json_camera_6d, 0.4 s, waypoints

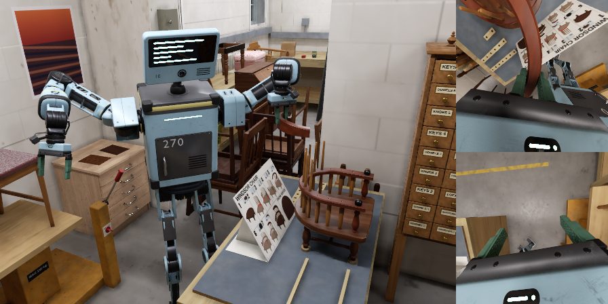R -667 86 1383, -7 100 6, -96 -8 27, 110. L 227 -132 1540, 3 92 40, -97 12 -22, 23. Base. Camera 1755, -2 -92 -39
{"right": {"position": [-0.667, 0.086, 1.383], "rotation": [-0.275, 0.043, -0.960, -0.959, -0.084, 0.271], "gripper": 0.110}, "left": {"position": [0.227, -0.132, 1.540], "rotation": [0.249, 0.383, -0.890, -0.968, 0.123, -0.218], "gripper": 0.023}, "base": [0.000, 0.000, 0.000]}

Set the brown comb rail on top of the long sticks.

{"right": {"position": [-0.666, 0.086, 1.383], "rotation": [-0.275, 0.043, -0.961, -0.959, -0.083, 0.271], "gripper": 0.110}, "left": {"position": [0.287, -0.105, 1.477], "rotation": [-0.219, 0.387, -0.896, -0.975, -0.059, 0.213], "gripper": 0.000}, "base": [0.000, 0.000, 0.000]}
